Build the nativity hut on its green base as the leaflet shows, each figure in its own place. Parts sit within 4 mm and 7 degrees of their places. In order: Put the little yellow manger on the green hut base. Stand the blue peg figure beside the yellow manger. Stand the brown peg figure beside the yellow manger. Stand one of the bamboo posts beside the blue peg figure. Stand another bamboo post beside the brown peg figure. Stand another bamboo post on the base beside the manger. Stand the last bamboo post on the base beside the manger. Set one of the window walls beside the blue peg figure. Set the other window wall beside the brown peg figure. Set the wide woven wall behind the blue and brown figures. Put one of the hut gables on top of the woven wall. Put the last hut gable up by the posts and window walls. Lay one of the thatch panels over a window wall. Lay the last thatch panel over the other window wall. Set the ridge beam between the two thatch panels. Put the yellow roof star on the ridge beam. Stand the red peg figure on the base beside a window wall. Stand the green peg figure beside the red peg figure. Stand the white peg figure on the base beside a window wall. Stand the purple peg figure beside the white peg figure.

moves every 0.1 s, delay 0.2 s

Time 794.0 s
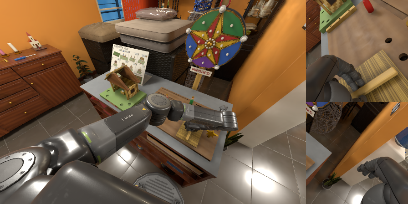C547 R623535286500600500550500587096t515488623i521606624m504606625r487607622l472604602e618511190 L554639326500600501582500443013t515469624i524440625m506442626r490459566l479461559e499574311 E520546

Lt500499500i500501500m500502499
L499500500t500491498i499503499m500506498r500500499l500500499
Lt501482494i498506497m500509496r500500497l500500497
Lt502478492i498509496m499510495
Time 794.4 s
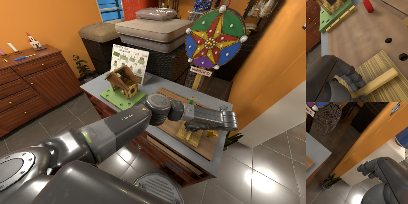C547 R623535286500600500550500587096t515488623i521606624m504606625r487607622l472604602e618511190 L554639326500600501582500443011t515469625i524443626m506443625r490459566l479461559e499574311 E520546

L498496501500500501500r500500497l501499497
L496488502500501501500t502480493m499510495r500500497
L488480509501502501500r500500497l501499498
L475474519501504501500r500500497l500500498
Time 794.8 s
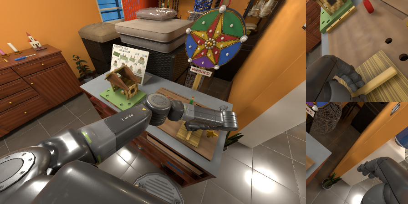C547 R623535286500600500550500587096t515488623i521606624m504606625r487607622l472604602e617511190 L554638326499600500582501443009t515467624i523443625m506444625r490459562l479460556e499573311 E520546

L464472527501505502500
L458473531502506503500r500499497l500500498e462480530
L457477532502506504500e462477526
L458478532503506504500e465469522
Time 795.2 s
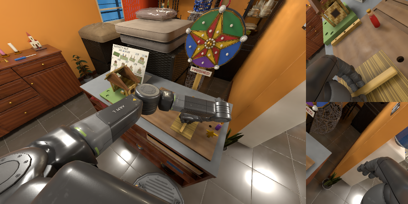C547 R623535286500600500550500587096t515488623i521606624m504606625r487607622l472604602e618511190 L541627336497600503578504437009t515467624i523443625m506444625r490459559l479460553e486567323 E520546

L458478532503506504500r500499498l500499499e468460518
L458478532504506504500e465464515
L457479532504505505500e467473511
L457480533505505506500e466479509
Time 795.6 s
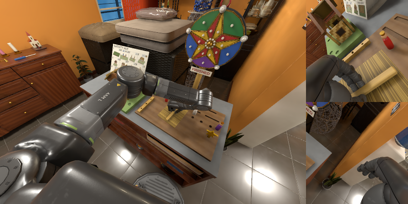C547 R623535286500600500550500587096t515488623i521606624m504606625r487607622l472604602e618512190 L524619349492599508572511431009t515467624i523443625m506444625r490458557l478459552e471553331 E520546

L458479534507504507500e471474505
L458480533508503507500
L459477534510502508500
L459482532512501510500
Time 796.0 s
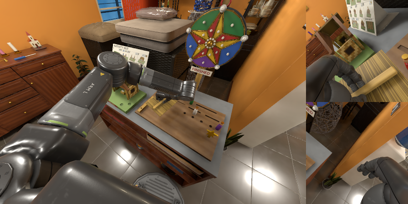C547 R623536286500600500550500587096t515488623i521606624m504606625r487607622l472604602e618512190 L507611364484597518566524429009t515467624i523443625m506444625r490458556l478459551e458543333 E520546

L460481533513499511500e484486499
L460482533512498510500e486488499
L459482534511496510500e484491499
L457481534510495509500e485491499
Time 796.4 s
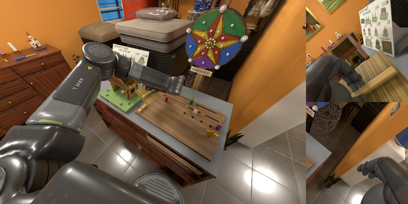C547 R623535285500600500550500587096t515488623i521606624m504606625r487607622l472604602e618511190 L490602378470590533561544434009t515467624i523443625m506444625r490458556l478459551e450537333 E520546

L456486533508494508500
L456485533507492507500
L458488530505491506500
L461493527504492505500e492502500
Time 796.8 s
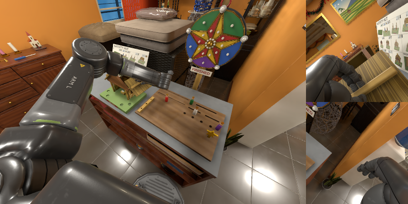C547 R623535286500600500550500587096t515488623i521606624m504606625r487607622l472604602e618512190 L472596392457581540560558446009t515467624i523443625m506444625r490458556l478459551e443536333 E520546

L469499521503494504500e495503500
L477503516502496502500e497506501
L486505509e497506501
L493502504e499501500
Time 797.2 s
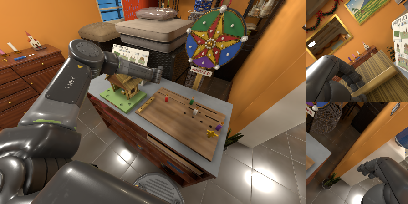C547 R623536286500600500550500587096t515488623i521606624m504606625r487607622l472604602e618512190 L459596402449577538562564454009t515467624i523443625m506444625r490458556l478459551e441538333 E520546

hold
hold
hold
L499499499
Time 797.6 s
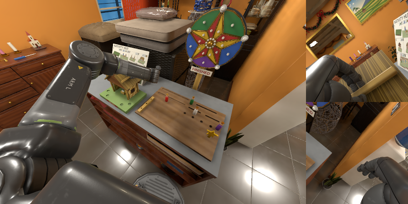C547 R623535286500600500550500587096t515488623i521606624m504606625r487607622l472604602e618512190 L458596403449577538562564454009t515467624i523443625m506444625r490458556l478459551e441538333 E520546

hold
L499500499
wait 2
L499499499
hold
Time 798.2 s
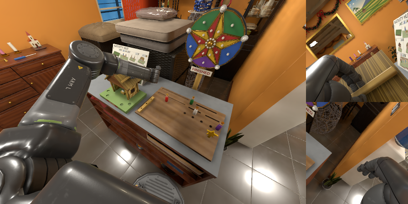C547 R623535286500600500550500587096t515488623i521606624m504606625r487607622l472604602e618512190 L458596402449577538562564454009t515467624i523443625m506444625r490458556l478459551e441538333 E520546

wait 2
L497498500500501501500
L495497501t501480493r499499499l500499499
L494496502499502501500
L495496502499502501500
L495499501
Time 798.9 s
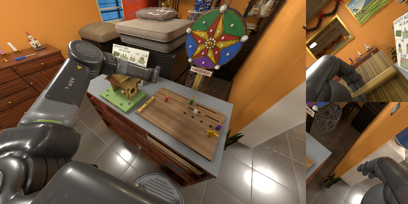C547 R623535286500600500550500587096t515488623i521606624m504606625r487607622l472604602e618512190 L456595403449576539560564453009t515467624i523443625m506444625r490457556l478458551e439537333 E520546

L496502501500501501500
L496503501
L497503501
L497503501
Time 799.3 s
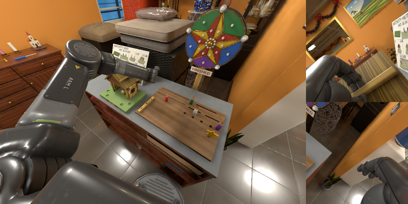C547 R623535286500600500550500587096t515488623i521606624m504606625r487607622l472604602e618512190 L455596404448576539558565451009t515467624i523443625m506444625r490457556l478458551e438537333 E520546

L498502501
L498502500
L499502500
L499502499
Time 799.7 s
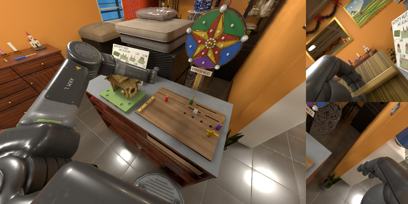C547 R623535286500600500550500587096t515488623i521606624m504606625r487607622l472604602e618512190 L454597404448576539558565452009t515467624i523443625m506444625r490457556l478458551e438538333 E520546

L499502499
L499502499
hold
L499500500
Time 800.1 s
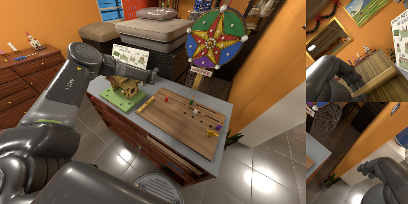C547 R623535286500600500550500587096t515488623i521606624m504606625r487607622l472604602e618512190 L454598404448576539558565451009t515467624i523443625m506444625r490457556l478458551e439539333 E520546

L499501499
hold
hold
hold
Lt500485495i499507498m500508497
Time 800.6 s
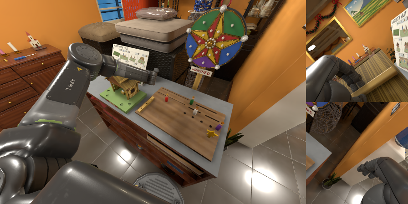C547 R623535286500600500550500587096t515488623i521606624m504606625r487607622l472604602e618512190 L455599404448576539558565451009t515467624i523443625m506444625r490457556l478458551e439539333 E520546

Lt500495499i500502499m500503499
Lt500501500i500499500m500499500
Lt500501500i500499500
Lt500502500i500498500m500498500
Lt500502500i500498500m500498500
Lt500506500i500494500m500493500r500501501l500501501
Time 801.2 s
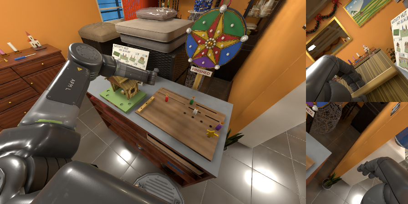C547 R623535286500600500550500587096t515488623i521606624m504606625r487607622l472604602e618512190 L454599404448576539558565451013t515469624i524441625m506441626r490457556l478458551e439539333 E520546

Lt500512500i500489500m500487500r500501502l501503503
Lt500514500i500489500m500488500r500502506l500501504
Lt500512499r500501504l501502504
Lt500508499l501501505
Lt500501500i500499500r500502503l501501504
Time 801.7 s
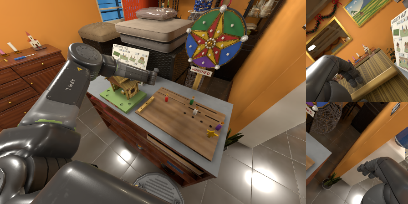C547 R623535286500600500550500587096t515488623i521606624m504606625r487607622l472604602e618512190 L454599404448576539558565451037t515481624i524429625m506429626r490459560l478460554e439539333 E520546

L499498500t500495501i500499500m500499500r500502503
L503494497500500499500t500494501r500501503l500500502
L508489493t500495500
L518488485497500496500r500499502
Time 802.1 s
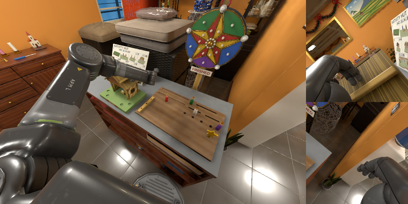C547 R623535286500600500550500587096t515488623i521606624m504606625r487607622l472604602e618512190 L455599404448576539558565451040t515483624i524427625m506427625r490461563l479461559e439539333 E520546

L526491478494499492500
L528504476491499489500e505497500
L524519479490499487500e504503501
L519530482489499485500e501510502
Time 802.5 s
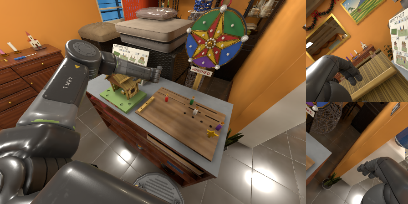C547 R623535286500600500550500587096t515488623i521606624m504606625r487607622l472604602e618512190 L463595397454582535564557449037t515479624i524427625m506427625r490460565l478461560e440536333 E520546

L517534483489498485500e497515502
L516536483489498485500e497517502
L516534484489499485500e498516502
L516535484489499485500e496516501
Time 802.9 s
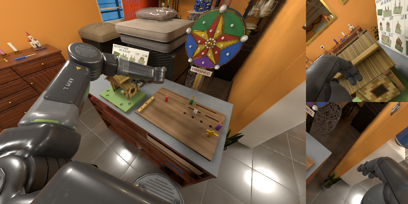C547 R623535286500600500550500587096t515488623i521606624m504606625r487607622l472604602e618512190 L473609389471594520574535443037t515479624i524427625m506427625r490460566l478461560e440542334 E520546

L516534484490499485500
L515535485491499486500
L512536488492499488500
L507530493495499493500
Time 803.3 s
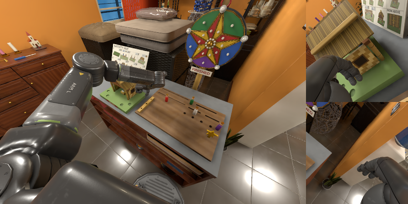C547 R623535286500600500550500587096t515488623i521606624m504606625r487607622l472604602e618512190 L480623382491599506580511441037t515479624i524427625m506427625r490460566l478461560e438550334 E520546

L502521497
L500510499500500499500
hold
L498499500
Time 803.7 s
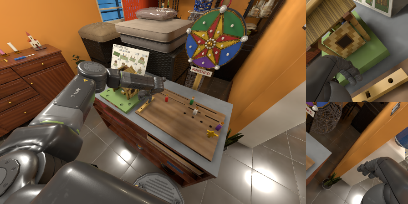C547 R623535286500600500550500587096t515488623i521606624m504606625r487607622l472604602e618512190 L484635379500600500581500441037t515479624i524427625m506427625r490460566l478461560e439555334 E520546

hold
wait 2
L500506500500501500500
L500513500
L500518500e506507500
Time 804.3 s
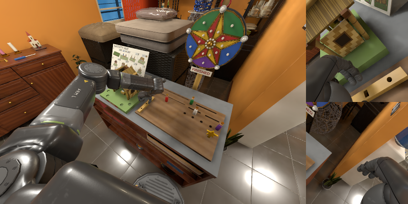C547 R623536286500600500550500587096t515488623i521606624m504606625r487607622l472604602e618512190 L484635380500600500581500441037t515479624i524427625m506427625r490460566l478461560e439556334 E520546

L499516500
L499509500
L499503499
hold
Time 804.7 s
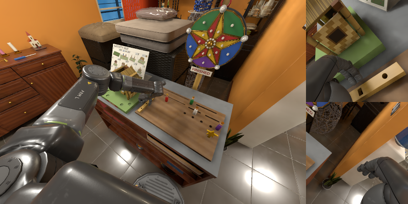C547 R623535286500600500550500587096t515488623i521606624m504606625r487607622l472604602e618512190 L484642380500600500580500440037t515479624i524427625m506427625r490460566l478461560e441558334 E520546

hold
Lt500496500i500505500m500505500
hold
Li500505500m500506500
Lt500497500i500505500m500506500
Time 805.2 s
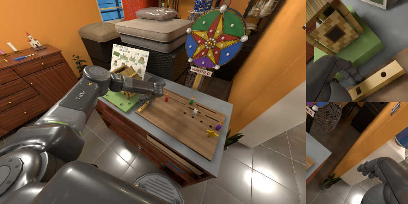C547 R623535286500600500550500587096t515488623i521606624m504606625r487607622l472604602e618512190 L484642380500600500580500440033t515477624i524430625m506430626r490460566l478461560e441559334 E520546

Lt499497500i500505500m500506500
Lt499497500i500505500m500506500
Lt500496500i500505500m500506500
Lt500499500i500505500m500501499
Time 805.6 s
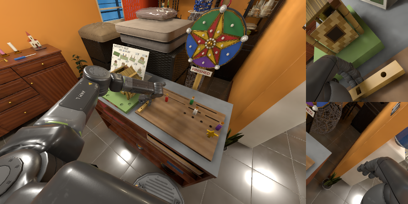C547 R623535286500600500550500587096t515488623i521606624m504606625r487607622l472604602e618512190 L484642379500600500580500440022t515474624i524436625m506437626r490460566l478461560e441559334 E520546

Lt500501500i500506500m500500499
Lt501493498i499502499m500504498
Lt501485497i499504498m499508498r500500498l501500498
Lt502480495i498506497m499509497r500500497
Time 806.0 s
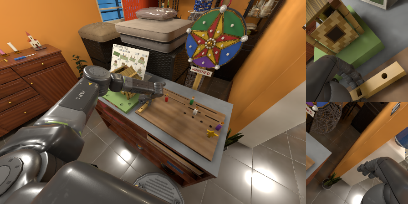C547 R623535286500600500550500587096t515488623i521606624m504606625r487607622l472604602e618512190 L484642380500600500580500440020t515475625i524440626m507439625r490460566l478461560e441558334 E520546

L499496500i499508497r500500497l501499497
L499488500m500510496r500500497
L498475501i499509497r500500497l501500497
L496460502r500500497l500500498
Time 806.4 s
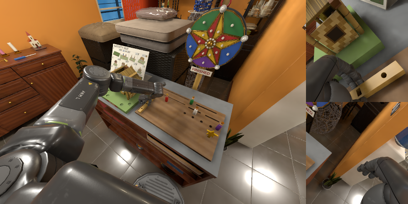C547 R623535286500600500550500587096t515488623i521606624m504606625r487607622l472604602e618512190 L484641380500600500580500440017t515472624i524440625m506440625r490460563l479460557e440558334 E520546

L493450505e487472499
L489445508r500499497l500500498e486470498
L484447511e483471496
L479450515l500499498
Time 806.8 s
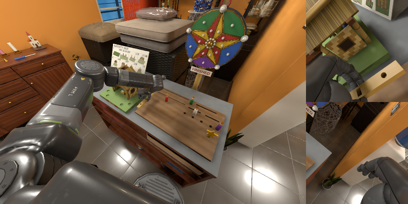C547 R623535286500600500550500587096t515488623i521606624m504606625r487607622l472604602e618512190 L482625381500600500580500440017t515472624i524440625m507440625r490460559l479460554e435548334 E520546

L475454519
L471457522i498508498r500499499l500499499
L468461525
L465465527e486487494
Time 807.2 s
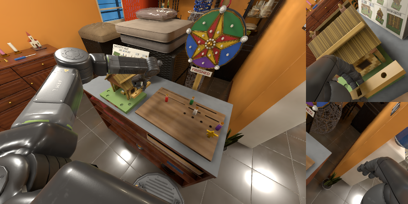C547 R623536286500600500550500587096t515488623i521606624m504606625r487607622l472604602e618512190 L474605388500600500580500440017t515472624i524440625m507440625r490459557l478459552e428539331 E520546

L463469529t501482495i499508497r499499499l500499499e488489494
L461471530e491490495
L461471531
L461472530
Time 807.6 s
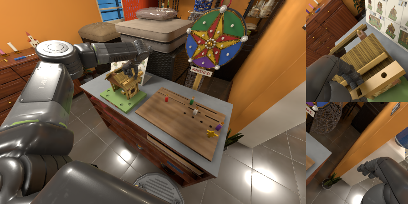C547 R623535286500600500550500587096t515488623i521606624m504606625r487607622l472604602e618512190 L460591399500600499580499440017t515472624i524440626m507440625r490458556l478459551e423534329 E520546

L462476529
L463480529
L471491523
L484505512
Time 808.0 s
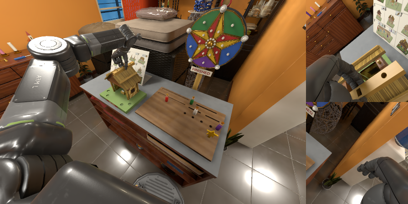C547 R623535286500600500550500587096t515488623i521606624m504606625r487607622l472604602e618512190 L444581412500600499580499441017t515472624i524440625m507440625r490458556l478458551e423533329 E520546

L496511503
L500507499
hold
hold
